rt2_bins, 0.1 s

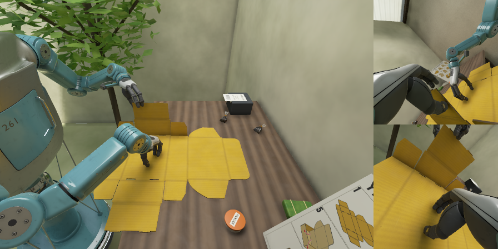R 525 31 17, 0 0 -100, 36 93 0, 46, tips 15 16 124, 21 78 125, 4 77 125. L 452 193 155, 42 -51 -75, -48 58 -66, 49, tips 14 -16 124, 21 -80 125, 4 -80 125. Base. Camera 662 -465 562, 0 80 -60, 100 1 1

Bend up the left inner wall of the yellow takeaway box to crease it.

0 128 128 128 128 128 128 129 128 128 128 128 128 128 128 128 128 120 139 122 128 128 128 124 128 128 128 128 128 128 128 128 128 128 128 128
